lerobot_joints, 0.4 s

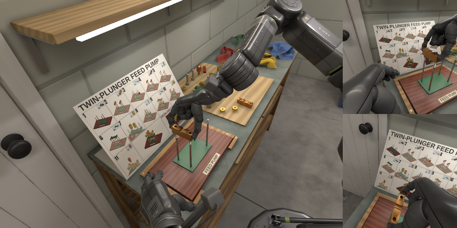R joints 132 29 -111 111 73 -63 118, 539 -29 192, 14 40 -90, 94 -34 -1, 44, tips 15 8 125, 15 87 126, 7 45 62, -10 42 56, -22 42 51. L joints 82 60 -65 106 104 -46 21, 519 139 152, -13 -60 -79, -89 43 -18, 96, tips 15 12 123, 21 -106 124, 4 -106 125, -13 -107 122, -28 -104 102. Torso joints 190. Base. Camera 426 362 610, 26 -71 -65, -96 -28 -8
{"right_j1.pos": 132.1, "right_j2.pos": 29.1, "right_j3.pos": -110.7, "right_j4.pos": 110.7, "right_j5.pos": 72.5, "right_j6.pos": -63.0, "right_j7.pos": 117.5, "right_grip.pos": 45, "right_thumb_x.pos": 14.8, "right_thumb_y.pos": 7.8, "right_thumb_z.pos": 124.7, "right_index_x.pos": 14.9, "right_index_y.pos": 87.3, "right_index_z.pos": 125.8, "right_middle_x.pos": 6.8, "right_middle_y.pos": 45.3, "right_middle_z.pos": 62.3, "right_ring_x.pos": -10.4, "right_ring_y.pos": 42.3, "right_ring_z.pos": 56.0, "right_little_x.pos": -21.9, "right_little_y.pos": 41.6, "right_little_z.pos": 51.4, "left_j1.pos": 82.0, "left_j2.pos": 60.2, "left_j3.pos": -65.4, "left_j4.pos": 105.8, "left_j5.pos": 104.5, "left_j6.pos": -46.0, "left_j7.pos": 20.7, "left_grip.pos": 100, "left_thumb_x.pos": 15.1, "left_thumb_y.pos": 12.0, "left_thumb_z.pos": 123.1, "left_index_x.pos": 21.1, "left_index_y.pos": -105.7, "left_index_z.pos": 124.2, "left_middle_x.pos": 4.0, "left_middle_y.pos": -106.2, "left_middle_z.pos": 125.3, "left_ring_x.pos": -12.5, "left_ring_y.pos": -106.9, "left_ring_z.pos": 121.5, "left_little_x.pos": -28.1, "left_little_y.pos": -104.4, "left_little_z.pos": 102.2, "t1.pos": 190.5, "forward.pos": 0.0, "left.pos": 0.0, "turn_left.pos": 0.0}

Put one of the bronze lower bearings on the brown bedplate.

{"right_j1.pos": 130.9, "right_j2.pos": 28.3, "right_j3.pos": -111.4, "right_j4.pos": 110.8, "right_j5.pos": 71.3, "right_j6.pos": -63.5, "right_j7.pos": 118.6, "right_grip.pos": 30, "right_thumb_x.pos": 16.1, "right_thumb_y.pos": 24.4, "right_thumb_z.pos": 123.8, "right_index_x.pos": 15.9, "right_index_y.pos": 71.6, "right_index_z.pos": 125.1, "right_middle_x.pos": 6.7, "right_middle_y.pos": 44.5, "right_middle_z.pos": 62.8, "right_ring_x.pos": -10.6, "right_ring_y.pos": 42.6, "right_ring_z.pos": 55.6, "right_little_x.pos": -21.3, "right_little_y.pos": 41.1, "right_little_z.pos": 51.9, "left_j1.pos": 82.0, "left_j2.pos": 60.2, "left_j3.pos": -65.4, "left_j4.pos": 105.8, "left_j5.pos": 104.4, "left_j6.pos": -46.0, "left_j7.pos": 20.7, "left_grip.pos": 100, "left_thumb_x.pos": 15.1, "left_thumb_y.pos": 12.0, "left_thumb_z.pos": 123.1, "left_index_x.pos": 21.1, "left_index_y.pos": -105.7, "left_index_z.pos": 124.2, "left_middle_x.pos": 4.0, "left_middle_y.pos": -106.2, "left_middle_z.pos": 125.3, "left_ring_x.pos": -12.5, "left_ring_y.pos": -106.9, "left_ring_z.pos": 121.5, "left_little_x.pos": -28.1, "left_little_y.pos": -104.4, "left_little_z.pos": 102.2, "t1.pos": 190.5, "forward.pos": -0.1, "left.pos": -0.2, "turn_left.pos": 0.0}
